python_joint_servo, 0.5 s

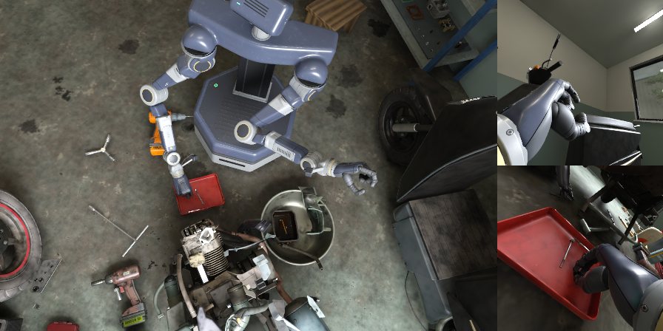R joints 61 40 -123 56 -57 8 98, 441 -180 18, 8 6 -100, 76 64 10, 3, tips 14 40 123, 24 59 126, 5 57 125, -10 42 58, -22 40 53. L joints -40 52 83 113 -35 15 14, 453 483 677, 66 75 4, 41 -31 -86, 12, tips 18 -28 106, 17 -66 108, 6 -43 74, -10 -40 66, -22 -39 60. Torso joints 22. Base. Camera 881 62 1641, -38 1 -92, -24 97 11
right.servo_j([1.072, 0.693, -2.141, 0.986, -0.995, 0.146, 1.711])
right.gripper.move(0.003)
right.move_thumb(0.014, 0.040, 0.123)
right.move_index(0.024, 0.059, 0.126)
right.move_middle(0.005, 0.057, 0.125)
right.move_ring(-0.010, 0.042, 0.058)
right.move_little(-0.022, 0.040, 0.053)
left.servo_j([-0.706, 0.905, 1.446, 1.974, -0.611, 0.257, 0.248])
left.gripper.move(0.012)
left.move_thumb(0.018, -0.028, 0.106)
left.move_index(0.017, -0.066, 0.108)
left.move_middle(0.006, -0.043, 0.074)
left.move_ring(-0.010, -0.040, 0.066)
left.move_little(-0.022, -0.039, 0.060)
torso.move(0.022)
base.move(0.000, 0.000, 0.000)

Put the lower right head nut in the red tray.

right.servo_j([1.074, 0.685, -2.133, 0.980, -0.997, 0.150, 1.702])
right.gripper.move(0.026)
right.move_thumb(0.015, 0.023, 0.125)
right.move_index(0.024, 0.065, 0.125)
right.move_middle(0.006, 0.065, 0.125)
right.move_ring(-0.010, 0.041, 0.065)
right.move_little(-0.022, 0.039, 0.058)
left.servo_j([-0.705, 0.905, 1.445, 1.974, -0.612, 0.256, 0.248])
left.gripper.move(0.013)
left.move_thumb(0.018, -0.027, 0.106)
left.move_index(0.017, -0.067, 0.108)
left.move_middle(0.006, -0.044, 0.073)
